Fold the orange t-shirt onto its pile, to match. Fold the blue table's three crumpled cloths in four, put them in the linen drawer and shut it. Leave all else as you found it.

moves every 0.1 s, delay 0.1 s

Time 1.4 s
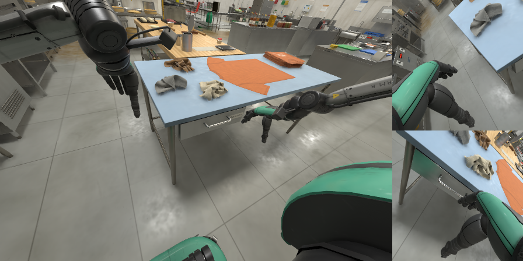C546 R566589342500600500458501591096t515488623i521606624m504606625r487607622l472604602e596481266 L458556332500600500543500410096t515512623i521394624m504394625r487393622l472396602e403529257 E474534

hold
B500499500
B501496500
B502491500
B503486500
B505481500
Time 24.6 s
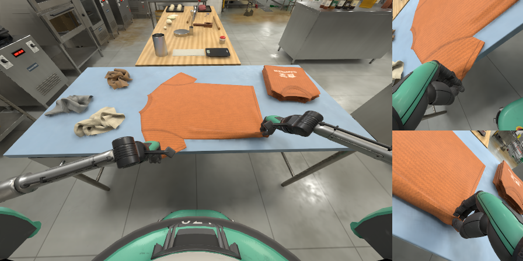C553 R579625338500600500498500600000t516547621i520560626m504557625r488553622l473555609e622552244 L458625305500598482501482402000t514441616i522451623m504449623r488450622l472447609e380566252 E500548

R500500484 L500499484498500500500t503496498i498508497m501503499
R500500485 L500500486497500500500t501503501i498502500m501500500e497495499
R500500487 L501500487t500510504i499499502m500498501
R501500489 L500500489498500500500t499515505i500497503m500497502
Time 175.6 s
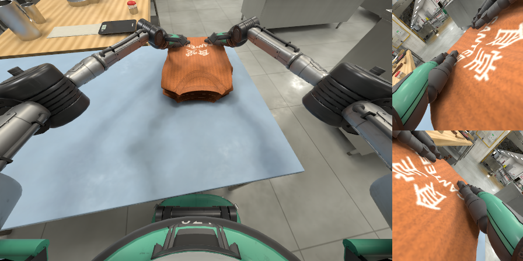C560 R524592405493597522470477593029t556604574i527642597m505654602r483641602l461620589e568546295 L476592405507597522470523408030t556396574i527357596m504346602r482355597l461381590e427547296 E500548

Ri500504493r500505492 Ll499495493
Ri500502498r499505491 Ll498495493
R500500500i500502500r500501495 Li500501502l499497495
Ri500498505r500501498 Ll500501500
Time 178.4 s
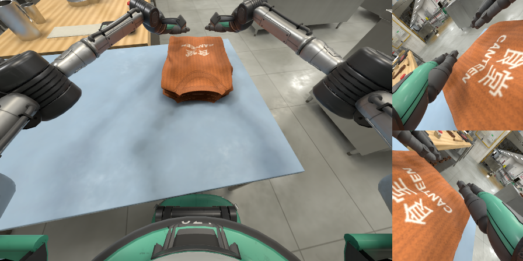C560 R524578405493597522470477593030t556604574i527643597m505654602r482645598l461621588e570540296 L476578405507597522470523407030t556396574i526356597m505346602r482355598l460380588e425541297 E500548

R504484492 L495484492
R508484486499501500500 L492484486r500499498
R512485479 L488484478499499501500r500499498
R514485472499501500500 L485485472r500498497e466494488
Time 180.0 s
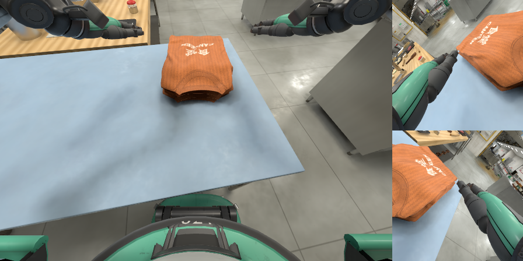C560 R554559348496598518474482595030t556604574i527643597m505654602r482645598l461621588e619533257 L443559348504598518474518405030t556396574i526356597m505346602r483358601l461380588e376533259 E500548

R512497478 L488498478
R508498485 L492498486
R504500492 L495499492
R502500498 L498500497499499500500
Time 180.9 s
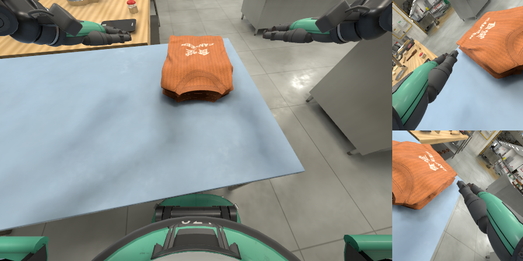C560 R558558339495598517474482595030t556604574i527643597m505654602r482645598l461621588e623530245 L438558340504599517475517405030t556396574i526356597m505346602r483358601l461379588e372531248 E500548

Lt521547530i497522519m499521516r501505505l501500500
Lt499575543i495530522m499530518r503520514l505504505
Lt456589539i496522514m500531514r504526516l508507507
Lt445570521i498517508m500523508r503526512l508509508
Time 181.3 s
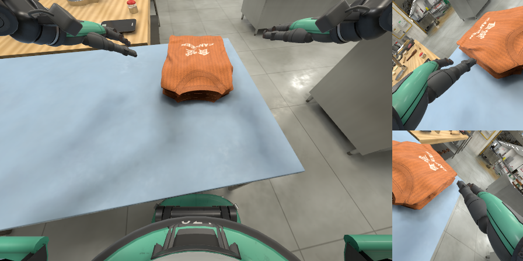C560 R558558339495598517474482595030t556604574i527643597m505654602r482645598l461621588e623530245 L438558340504599517475517405063t571455613i522382619m504373620r485372613l464384593e372531248 E500548

Lt460539504m500516504
Lt483518497r501507502l502505504
Lt490507498l502504503
Rt503498501i499499502m500499501l500499500 Lt493503499r500501500
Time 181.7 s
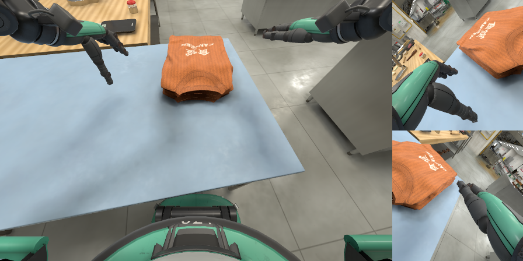C560 R558558339495598517474482595030t556604574i527643597m505654602r482645598l461621588e623530245 L438558340504599517475517405096t521510624i521398625m504393625r488392621l471394601e372531248 E500548

Rt518481511i498491510m500493506r500498502
Rt521453530i496481518m499483515r502489510l501500500
Rt500425543i496473521m499471518r504476518l505496504
Rt456411539i496474516m500463516r504470519l508491508
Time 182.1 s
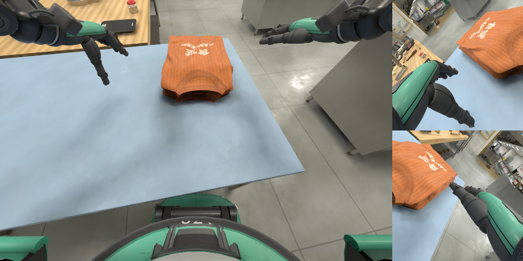C560 R558558339495598517474482595046t577574594i524630611m504641613r484637605l462618591e623530245 L438558340504599517475517405096t515512623i521398626m504394625r487393621l472395602e372531248 E500548

Rt445430521i498482509m500472509r503480511l509488509
Rt459461504m500485503r501485506l506492506
Rt483482497i500498501
Rt491492498m500498500
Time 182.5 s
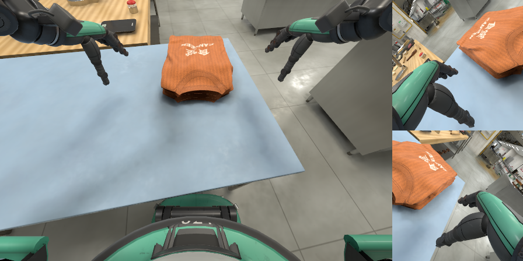C560 R558558339495598517474482595096t523493625i521604625m504608625r487609621l471605601e623530245 L438558340504599517475517405096t515512623i521398626m504394625r487393621l472395602e372531248 E500548

Rt493497499 B499502501
B494508503
Rt498500500 B487516505
L497499498 B480524508
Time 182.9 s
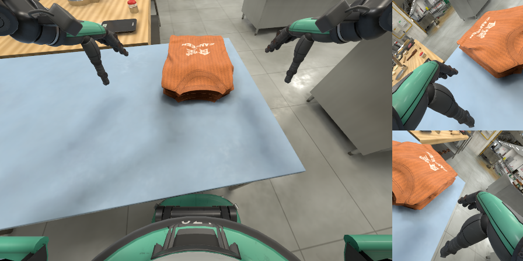C560 R558559339495598517474483595096t515488623i521606624m504607625r487607621l472605602e621530244 L438558339504599516475517405096t515512623i521398626m504394625r487393621l472395602e369531246 E500548

B475530511
B471535513
B469538513
B468539514
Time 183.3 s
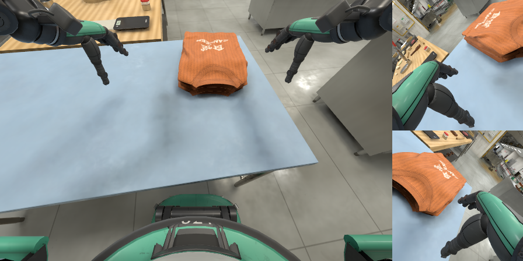C560 R558558339495598517474482595096t515488623i521606624m504607625r487607621l472605602e621530244 L438558340504599517475517405096t515512623i521398626m504394625r487393621l472395602e369531246 E500548

B469538514
B471536513
B474531511
B479525509
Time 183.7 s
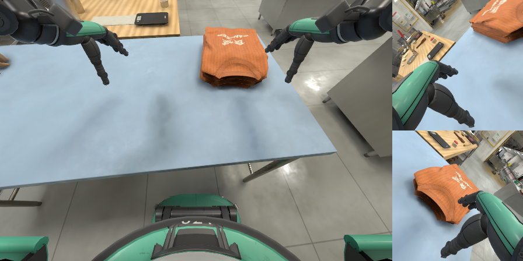C560 R558558339496598517474482595096t515488623i521606624m504607625r487607621l472605602e622530245 L438558340504598517475517405096t515512623i521398626m504394625r487393621l472395602e371531247 E500548

B485518507
B492510504
B498504501
B500504500
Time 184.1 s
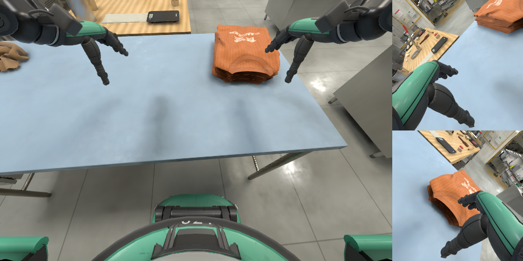C560 R558558339496598517474482595096t515488623i521606624m504607625r487607621l472605602e624530246 L438558340505598517475517405096t515512623i521398626m504394625r487393621l472395602e372531249 E500548

B500508500
B499513501
B498519501
B497524502
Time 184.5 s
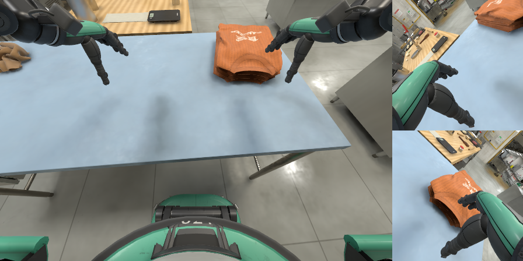C560 R558558339495598517474482595096t515488623i521606624m504607625r487607621l472605602e621530245 L438558340504599517475517405096t515512623i521398626m504394625r487393621l472395602e370531248 E500548

B497527502
B498531502
B497535501
B497539502
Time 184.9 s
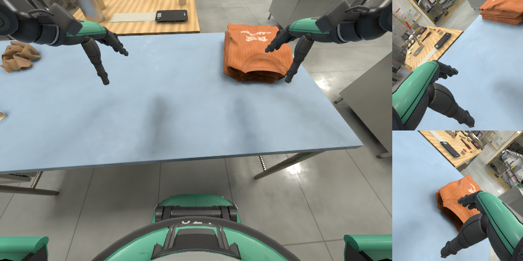C560 R558558339495598517474482595096t515488623i521606624m504607625r487607621l472605602e621530245 L438558340504599517475517405096t515512623i521398626m504394625r487393621l472395602e369531248 E500548

R498499499 B496543503
B496547503
B495550503
B495552503
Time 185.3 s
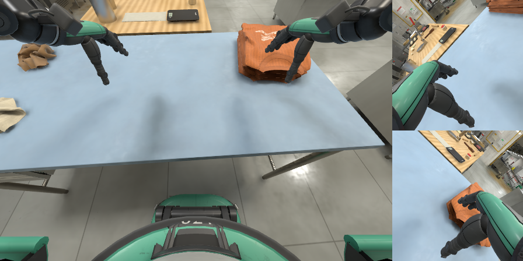C560 R558558339495598517474482595096t515488623i521606624m504607625r487607621l472605602e620530245 L438558340504599517475517405096t515512623i521398626m504394625r487393621l472395602e369531248 E500548

B495555503
B495557503
B494559503
B494561504
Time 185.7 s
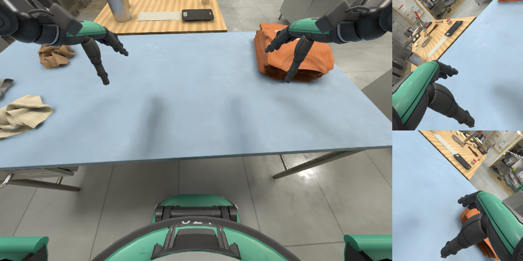C560 R558558339495598517474482595096t515488623i521606624m504607625r487607621l472605602e620530245 L438558340504599517475517405096t515512623i521398626m504394625r487393621l472395602e368531248 E500548

B494563504
B494564504
B494565504
B494565504
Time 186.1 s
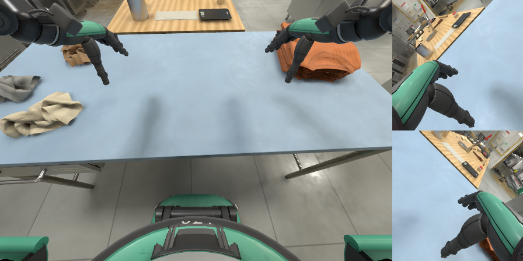C560 R558558339495598517474482595096t515488623i521606624m504607625r487607621l472605602e623530245 L438558340504599517475517405096t515512623i521398626m504394625r487393621l472395602e372531248 E500548

B494565504
B494565503
B494565503
B494563504
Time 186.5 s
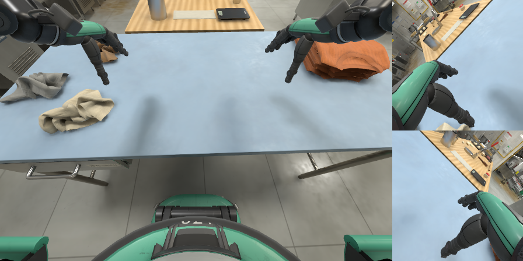C560 R558558339495598517474482595096t515488623i521606624m504607625r487607621l472605602e620530245 L438558340504599517475517405096t515512623i521398626m504394625r487393621l472395602e368531248 E500548

B495562504
B495560504
B495559503
B494556503
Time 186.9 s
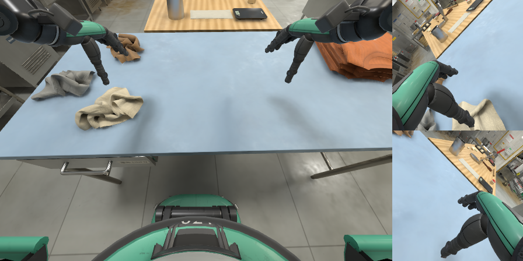C560 R558558339496598517474482595096t515488623i521606624m504607625r487607621l472605602e620530245 L438558340504599517475517405096t515512623i521398626m504394625r487393621l472395602e369531248 E500548

B495554503
B495551503
B496548503
B496544503
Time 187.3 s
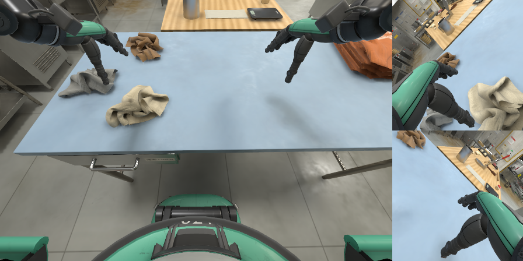C560 R558558339496598517474482595096t515488623i521606624m504607625r487607621l472605602e621530245 L438558340504599517475517405096t515512623i521398626m504394625r487393621l472395602e369531248 E500548

B496541503
B496537502
B497533502
B498529502
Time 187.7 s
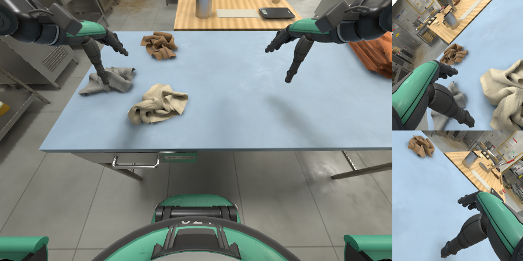C560 R558558339496598517474482595096t515488623i521606624m504607625r487607621l472605602e622530246 L438558340504599517475517405096t515512623i521398626m504394625r487393621l472395602e370531248 E500548

B498525501
B498520501
B498515501
B499511501
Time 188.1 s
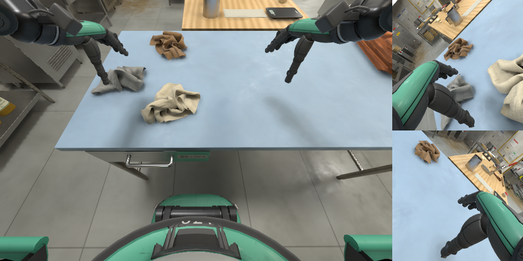C560 R558558339496598517474483595096t515488623i521606624m504607625r487607621l472605602e623530245 L438558340504599517475517405096t515512623i521398626m504394625r487393621l472395602e372531248 E500548

B500507500
hold
hold
hold
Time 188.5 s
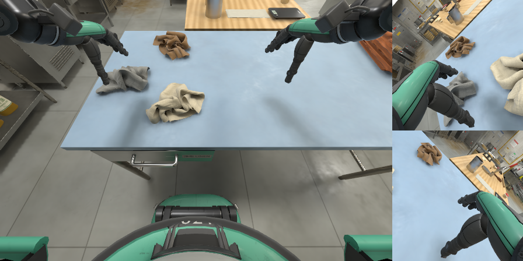C560 R558558339496598517474482595096t515488623i521606624m504607625r487607621l472605602e623530245 L438558340504599517475517405096t515512623i521398626m504394625r487393621l472395602e372531248 E500548

hold
hold
hold
hold
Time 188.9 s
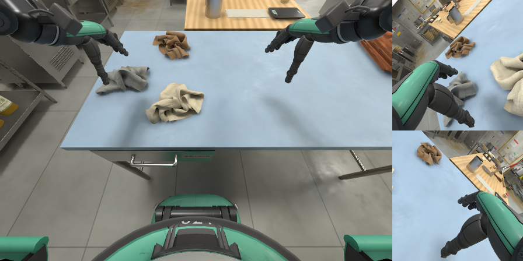C560 R558558339495598517474482595096t515488623i521606624m504607625r487607621l472605602e623530245 L438558340504599517475517405096t515512623i521398626m504394625r487393621l472395602e372531248 E500548

hold
R500498499 L500498499
R500491499e499497500 L500491499e501498500
R500482499501500500500e498492499 L500482499501500500500e502493499
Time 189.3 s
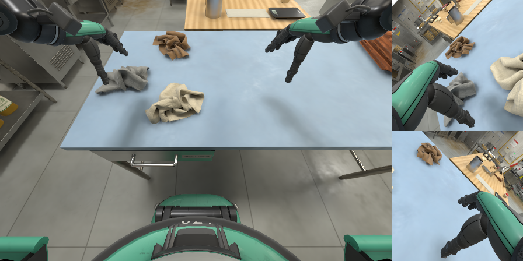C560 R558558339495598517474482595096t515488623i521606624m504607625r487607621l472605602e623530245 L438557340504599517475517405096t515512623i521398626m504394625r487393621l472395602e372531248 E500548

R500475499e497486499 L500475499e503486499
R500473498e497485500 L500472498e503485500
R500474499e497487501 L500474499e504487501
R500479500e497487500 L500479501e504487500
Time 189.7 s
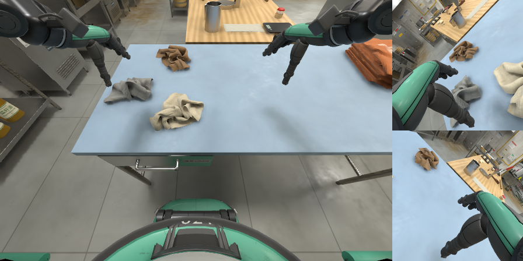C557 R558557344495598518474481595096t515488623i521606624m504607625r487607621l472605602e622536251 L439557344504598517475518405096t515512623i521398626m504394625r487393621l472395602e373537253 E500548

R500480501e496485500 L500479502e504485500
R500478501e496485500 L500478500e504485500
R500480500e496487501 L500479500e504487500
R500483500e496490500 L500483500e504490500
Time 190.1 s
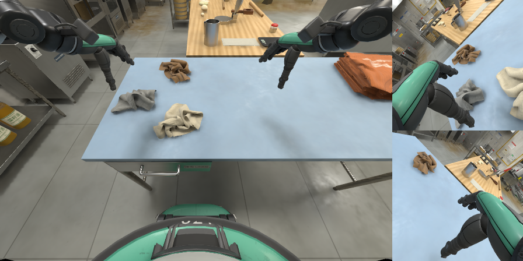C555 R558559348495598518474481595096t515488623i521606624m504607625r487607621l472605602e620541255 L438559349504598517475518405096t515512623i521398626m504394625r487393621l472395602e375542258 E500548

R500488501499500500500e496491500 L500487501e505492500
R500493501e496495500 Le504495499
R500499500e497501500
L500501500
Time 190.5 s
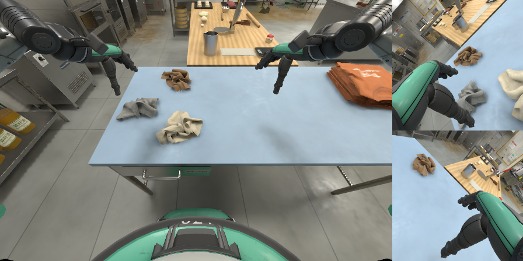C553 R558563351495598517474482595096t515488623i521606624m504607625r487607621l472605602e619546257 L439563352504598517475518405096t515512623i521398626m504394625r487393621l472395602e376547260 E500548

hold
hold
Rm500499500r500499500l500499500
R498499498t500506501i500494501m500494500r500493500l500495503
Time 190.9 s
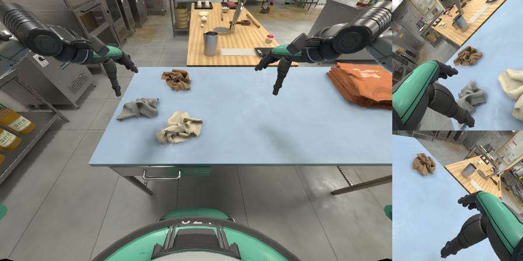C553 R558563351495598517474482595096t515488623i521606624m504607625r487607621l472605602e619546257 L439563352504598517475518405096t515512623i521398626m504394625r487393621l472395602e376546260 E500548

R497500497501500500500t500511501i500489501m500488500r500488500l500492504
R494502495501500501500t500512501i500488501m500488500r500488500l500493504
R491504493502500501500t500513500i500488500m500488500r500488500l500493503 L500499500499500500500
R488506490503500501500t500512500i500489500m500488500r500488500l500493503
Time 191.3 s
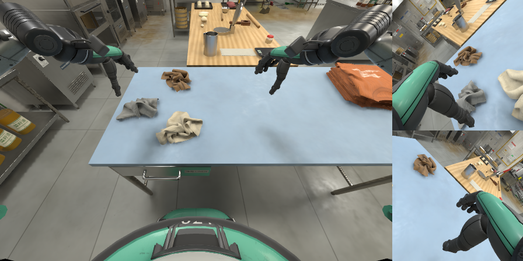C553 R557564349495598518474481595079t515500624i521593626m504594625r487594621l472597606e619546257 L438563352504598517475518405096t515512623i521398626m504394625r487393621l472395602e376546260 E500548

R486507488503500501500t500512500i500489500m500488500r500488500l500492503 L500500500500500500500
R484509487504500502500t500511500i500490500m500489500r500490500l500491502
R483510485504500502500t500506500i500498500m500499500r500496500l500491501
R481512484505500503500t500499500i500499500m500499500r500499500l500500499
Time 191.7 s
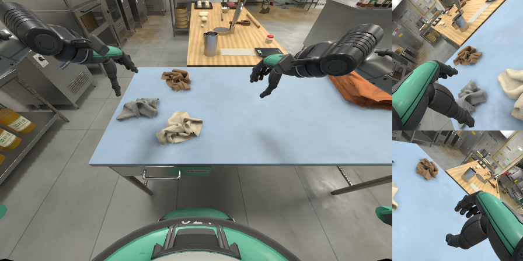C553 R549568344492597524475475593049t515515624i521579626m504580625r487579621l472584610e620547253 L438563352504599517475517405096t515512623i521398626m504394625r487393621l472395602e377547260 E500548

R480514484505500503500t500502500i500498500m500497500r500498500l500498499
R479516483505500503500t500507499i500494499l500496500
R478517483506500502500t500501500i500498500m500498500l500498500
R477519483506500502500t500504500i500497500m500498500l500497500
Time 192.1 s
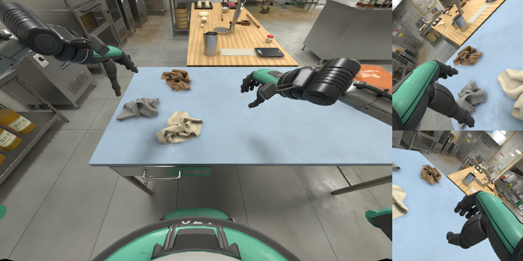C553 R540574337489594532476466591043t515519624i521576625m504577625r487577622l472581609e621549250 L438563352504599517475517405096t515512623i521398626m504394625r487393621l472395602e376546260 E500548

R477521483506500503500t500498500i500501500m500499500
R477522484506500503500
R477523484506500503500m500501500
R478523486506499503500
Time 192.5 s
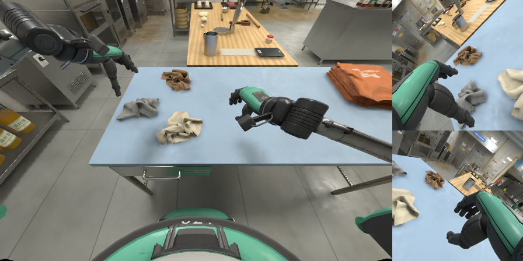C553 R530584331485590540478457588045t515517624i521577625m504576625r487577622l472579609e618557249 L438563352504599517475517405096t515512623i521398626m504394625r487393621l472395602e376546260 E500548

R479524487507500503500
R479524486507500503500
R480523486506500503500
R481523488506500502500
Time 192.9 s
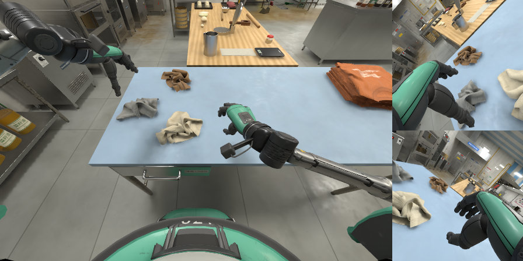C553 R521593325481585549480448583045t515517624i521577625m504577625r487577622l472579609e614569246 L438563352504599517475517405096t515512623i521398626m504394625r487393621l472395602e377546260 E500548

R482523490506500502500e487522492
R484523492508500503500e487520490
R485523493509500503500
R486523493509500502500
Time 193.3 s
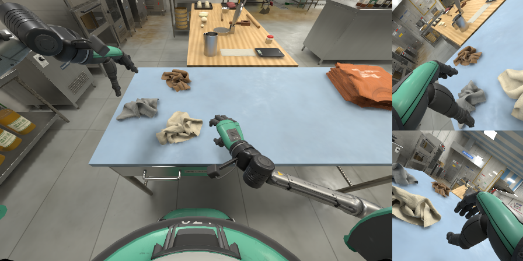C553 R514603322478579558482439577045t515517624i521577625m504577625r487577622l472579609e608578242 L438563352504599517475517405096t515512623i521398626m504394625r487393621l472395602e377547260 E500548

R488521493509500502500
R490519494508500502500
R491518495507500502500
R493515497506500501500
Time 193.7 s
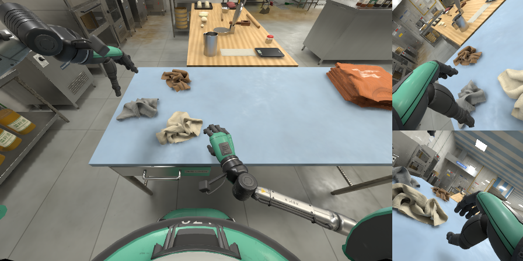C553 R509611320476571566484430569045t515517624i521577625m504577625r487577622l472579609e603585236 L438563352504599517475517405096t515512623i521398626m504394625r487393621l472395602e377547260 E500548

R494512498505500501500
R496508498503500501500
R497504499
R499502500501500500500
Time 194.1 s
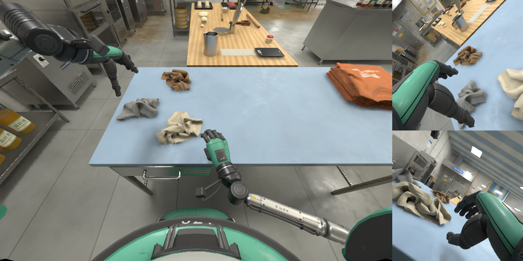C553 R507615319475567570485426566045t515517624i521577625m504577625r487577622l472579609e600587235 L438563352504599517475517405096t515512623i521398626m504394625r487393621l472395602e377547260 E500548

R500500500
hold
hold
R499500501t500503500i500498500m500497500r500497500l500497500
R498501502t500505500i500496500m500495500r500495500l500495500
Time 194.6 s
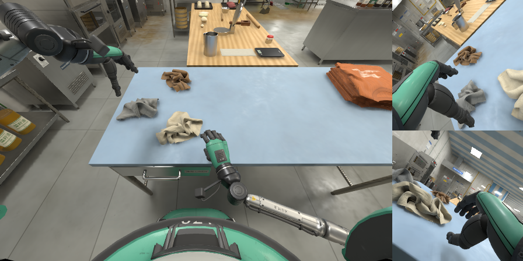C553 R507615319475567570485426565045t515517624i521577625m504577625r487577622l472579609e600588235 L438563352504599517475517405096t515512623i521398626m504394625r487393621l472395602e377547260 E500548

R497502503501501500500i500495500
R495502504t500503500i500499500m500499500
R493503505502502499500t500510498i500496499m500498499
R492504507503502499500t499500500i500499500m500499500
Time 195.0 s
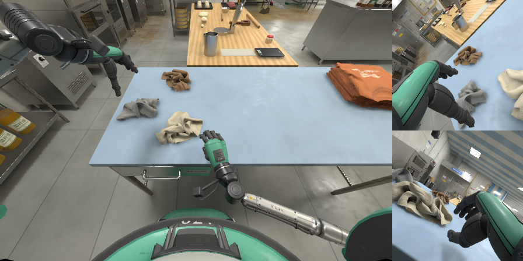C553 R505616321476566571485425564036t515522624i521573625m504573625r487572622l472574609e597590236 L438563352504599517475517405096t515512623i521398626m504394625r487393621l472395602e377547260 E500548

R492505508503502499500t500505500i500496500m500497500
R491505509502502500500t500496501i500501500m500500501
R491506509502503500500i500501500m500501500e486508507
R491506510503503499500
